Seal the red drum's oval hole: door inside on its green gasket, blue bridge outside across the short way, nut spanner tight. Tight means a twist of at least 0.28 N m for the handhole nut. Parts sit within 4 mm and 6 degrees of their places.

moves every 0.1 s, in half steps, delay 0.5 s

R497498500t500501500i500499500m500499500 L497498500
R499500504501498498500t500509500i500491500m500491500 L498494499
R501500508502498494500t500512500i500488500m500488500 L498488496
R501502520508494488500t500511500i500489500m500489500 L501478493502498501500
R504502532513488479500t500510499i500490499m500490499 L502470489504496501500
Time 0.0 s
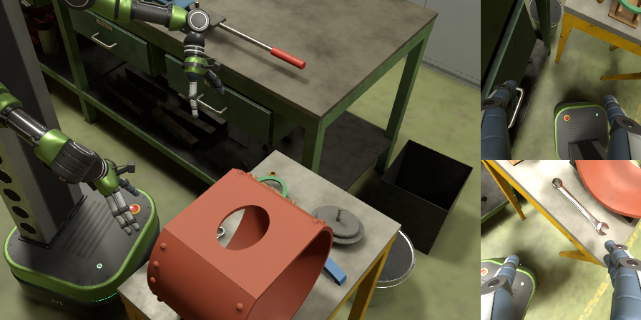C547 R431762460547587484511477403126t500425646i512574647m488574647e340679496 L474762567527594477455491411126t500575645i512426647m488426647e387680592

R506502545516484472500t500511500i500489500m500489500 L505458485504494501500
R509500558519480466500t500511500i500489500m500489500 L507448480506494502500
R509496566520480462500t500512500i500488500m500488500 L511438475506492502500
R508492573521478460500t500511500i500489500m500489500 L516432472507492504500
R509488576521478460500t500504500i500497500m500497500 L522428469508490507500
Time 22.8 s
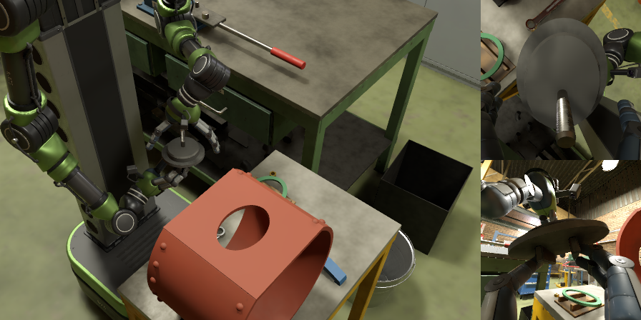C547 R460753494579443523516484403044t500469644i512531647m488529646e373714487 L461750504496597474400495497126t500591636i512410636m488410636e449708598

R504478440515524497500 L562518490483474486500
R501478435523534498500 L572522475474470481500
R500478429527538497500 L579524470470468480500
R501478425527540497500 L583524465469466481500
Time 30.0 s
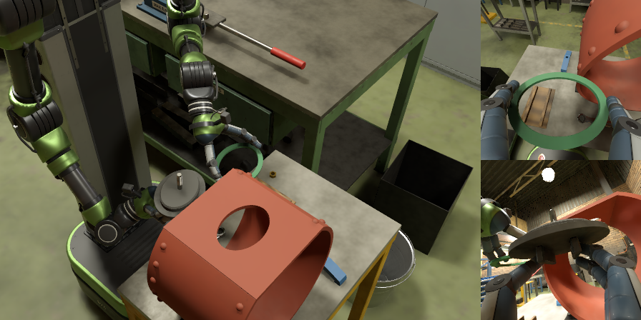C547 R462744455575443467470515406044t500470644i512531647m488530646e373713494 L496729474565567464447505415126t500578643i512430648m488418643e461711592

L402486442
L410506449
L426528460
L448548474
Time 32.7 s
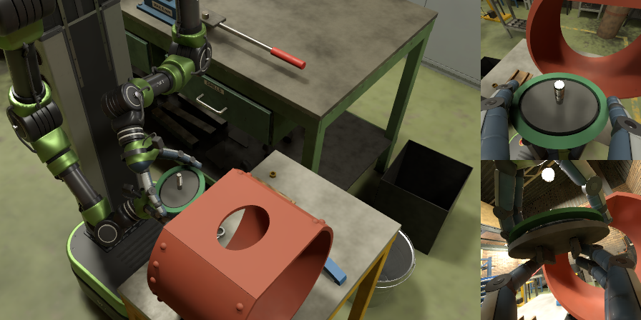C547 R462744455575443467470515406044t500470644i512531647m488530646e373713494 L464732454571564471457506410126t500580643i512428647m488420643e464716563

hold
Lt500496502i500501500m500507503
Lt500501500i500498499m500501500
Lt500502499i500496499m500499499
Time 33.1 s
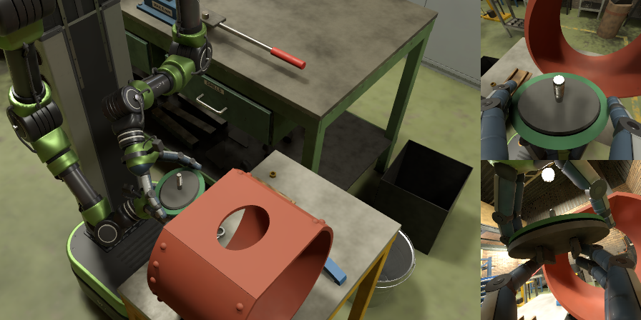C547 R462744455575443467470515406044t500470644i512531647m488530646e373713494 L463733454571564471457506410126t500579643i512428646m488419643e464716563

Lt500503498i500495499m500497498
Lt500504497i500495498m500496497
Lt500508494i500488493m500492495
Lt500516489i500479487m500485490
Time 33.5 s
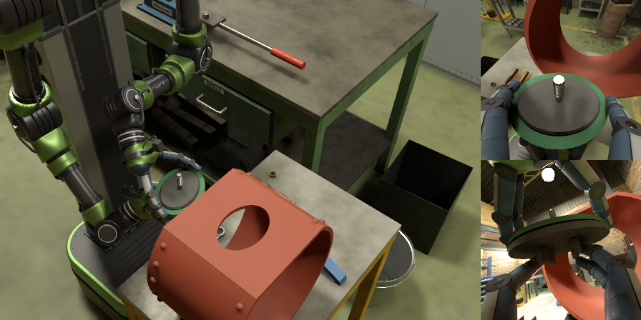C547 R462744455575443467470515406044t500470644i512531647m488530646e373713494 L463733454571564471457506410126t500578644i512431648m488419643e464716563

Lt500512491i500481488m500490493
Lt500508494
hold
L499496504
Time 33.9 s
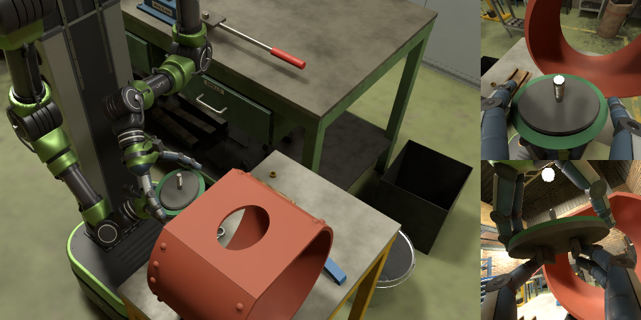C547 R462744455575443467470515406044t500470644i512531647m488530646e373713494 L463733454571564471457506410126t500582641i512426646m488415640e464716563

L499490504
L498484506
L498478506
L494474510
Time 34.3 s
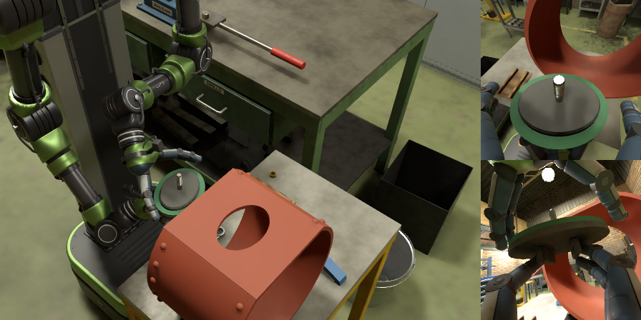C547 R462744455575443467470515406044t500470644i512531647m488530646e373713494 L463733454571564471457506410126t500595632i512406634m488405633e464716563

L487470518
L483472523
L483476525
L489482519
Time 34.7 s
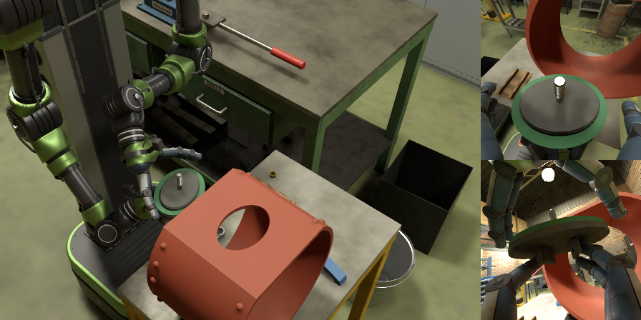C547 R462744455575443467470515406044t500470644i512531647m488530646e373713494 L463732454571564471457506410126t500595632i512405633m488404633e464716563

hold
L496494507
hold
hold
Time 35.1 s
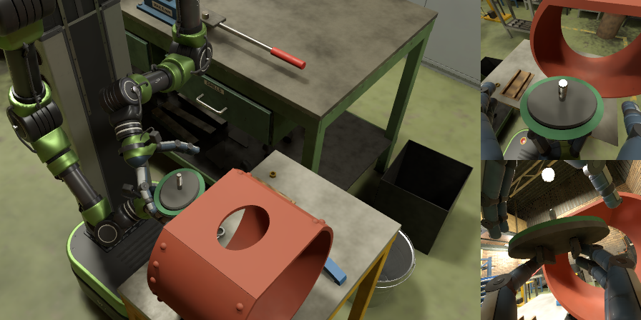C547 R462744455575443467470515406044t500470644i512531647m488530646e373713494 L462728456571564471457506410126t500596632i512405633m488404633e464716563

hold
hold
hold
hold
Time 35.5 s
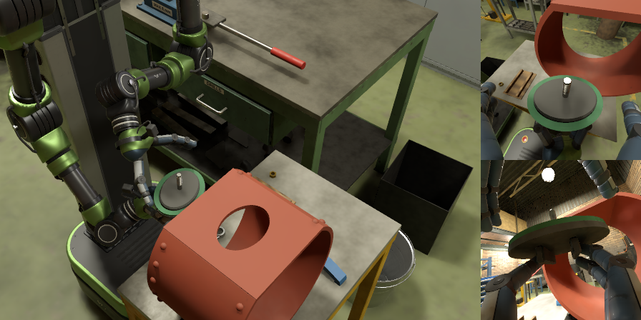C547 R462744455575443467470515406044t500470644i512531647m488530646e373713494 L460726458571564471457506410126t500596632i512405633m488404633e465716564

L497500503
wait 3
R507490492498504499500 Lt500491507i500508506m500509506
R514486481498506499500 Lt500487509i500512508m500512508
R525480461498512499500
R534476448498516499500 L499498504t500487508i500511506m500512507
R541474437498520499500 L497498516500502500500t500489506i500513507m500513507
R542474436498520499500 L498498530500504500500t500490505i500511506m500512506
R545474436497520497500 L519504551497512497500t500490502i500510504m500510504
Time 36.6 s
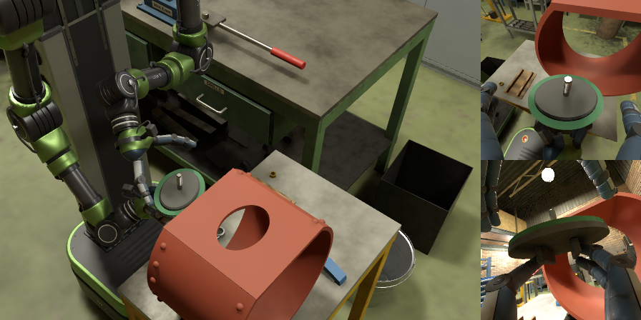C547 R463744454574443466468515406044t500470644i512531647m488530646e374713494 L460726458571564471457506410126t500589637i512411637m488410637e465716564

R546476437497520497500t500525494i500473490 L548510570495522496500t500487501i500510502m500509502
R552478437498518499500 L580518585491530495500t500488500i500513501m500513501
R556480435498514499500t500528490i500476493m500478493 L600518592487532494500t500489500i500511500m500512500
R560482433500512500500 L608522595481528492500t500489499i500510499m500511499
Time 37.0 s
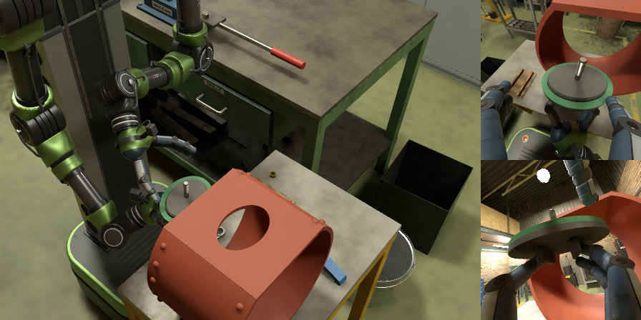C547 R469742444570442459459515410044t500470644i512531646m488530646e377714490 L460726460571564470456507410126t500575645i512424645m488424645e465716565

R563484433500510500500 L607528597478524489500t500489499i500510499m500510499
R565486434500510500500 L600544589483514486500t500489500i500510500m500511500
R565486434500510500500 L598558574490504484500t500488500i500512500m500512500
R565482434498510499500 L599566541497496482500t500487500i500512500m500513500
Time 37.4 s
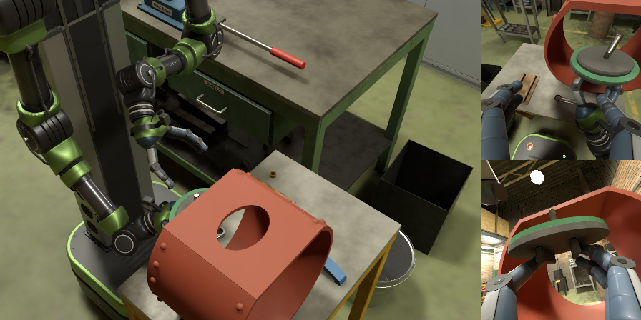C547 R476739435566441453451514414044t500469645i512531646m488529646e381715487 L468728470568562460446505416109t500562646i512437647m488436647e472714580

R560478436498508499500 L603568507503490481500t500488500i500511500m500512500
R553468445498506499500 L606568475503486481500t500495500i500512500m500511500
R541458459497504497500 L607570455503484484500t500496500i500505500m500505500
R530446471495502496500 L608570445500484487500i500505500m500504500
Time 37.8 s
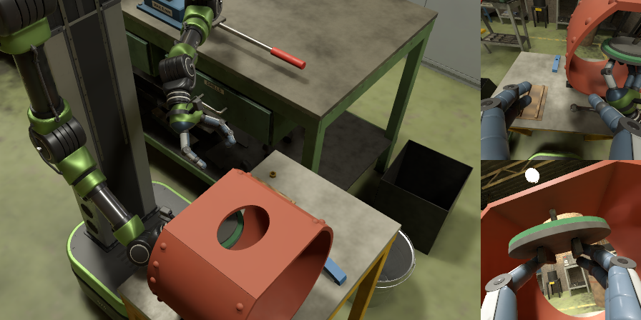C547 R486738424563441449446514417043t500471644i512532646m488531647e390716479 L486734484565553446436501423083t500549645i512449647m488449646e471702612

R521440481494502495500 L606570441501482490500t500495500
R515442489494500495500 L606568435502484494500t500488498i500508499m500508499
R509450492 L603566430505486497500t500496500i500503500m500503500
R505464497497500497500 L600558420511490502500t500503500i500501500m500500501
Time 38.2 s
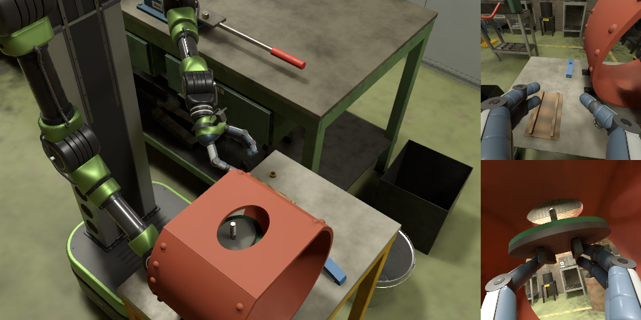C547 R497735413560441446442514420043t500471644i512532646m488531647e401716470 L505747485574546451442509419057t500538645i512463647m488464646e450703607

L597552412516496506500i500498500m500497500
L592538400521504513500i500498500m500498500
L583524392527514518500
L568506390527522523500
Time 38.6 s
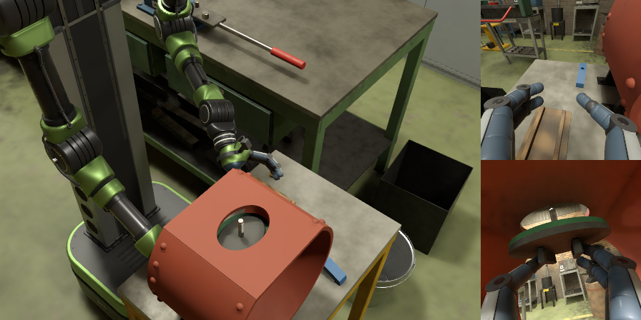C547 R500728410558438447442514420043t500471644i512533646m488531647e402716470 L521757476580543458449512415045t500530645i512468646m488468646e450710593

R500490500 L556494395527528523500
L540486408523532522500
L528484421519532521500
L516494445513526516500
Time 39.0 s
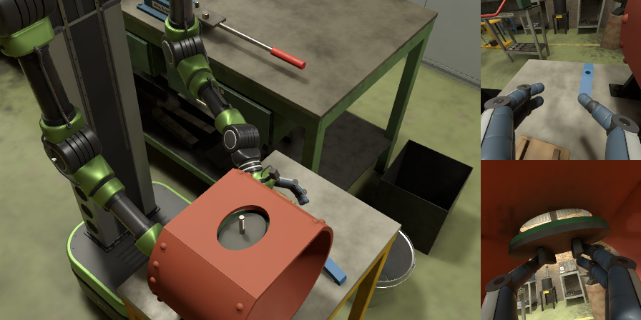C547 R500726410558437448442514420043t500471644i512533646m488531647e401716470 L540767459578552464449519416052t500535645i512466646m488466646e461716566

L507502464509516511500
L500504479
L495500488503500503500
L494498492502498501500
